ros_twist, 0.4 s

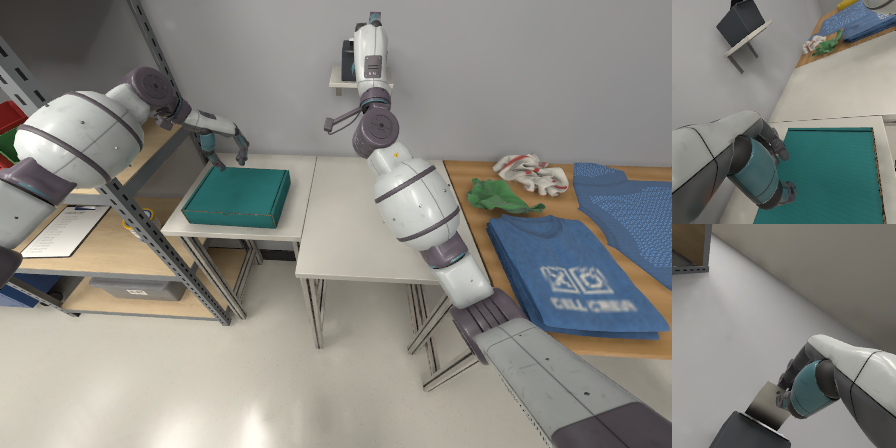R 921 -68 440, 100 -4 0, 0 0 100, 0, tips 22 50 153, 29 65 154, 6 67 154. L 862 320 148, 0 0 -100, -58 81 0, 37, tips 21 -29 154, 30 -86 154, 6 -87 154. Base. Head 0 48. Camera 216 0 585, 67 0 -74, 0 -100 0

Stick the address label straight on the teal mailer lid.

right_twist: {linear: {x: -0.082, y: 0.013, z: 0.037}, angular: {x: 0.00, y: 0.00, z: 0.00}}
right_gripper: {position: 0.001}
right_thumb: {thumb_x: 0.000, thumb_y: 0.000, thumb_z: 0.000}
right_index: {index_x: 0.000, index_y: 0.000, index_z: 0.000}
right_middle: {middle_x: 0.000, middle_y: 0.000, middle_z: 0.000}
left_twist: {linear: {x: 0.000, y: 0.000, z: 0.000}, angular: {x: 0.00, y: 0.00, z: 0.00}}
left_gripper: {position: 0.037}
left_thumb: {thumb_x: 0.000, thumb_y: 0.000, thumb_z: 0.000}
left_index: {index_x: 0.000, index_y: 0.000, index_z: 0.000}
left_middle: {middle_x: 0.000, middle_y: 0.000, middle_z: 0.000}
cmd_vel: {linear: {x: 0.000, y: 0.000}, angular: {z: 0.000}}
head: {pan: 0.00, tilt: 0.00}
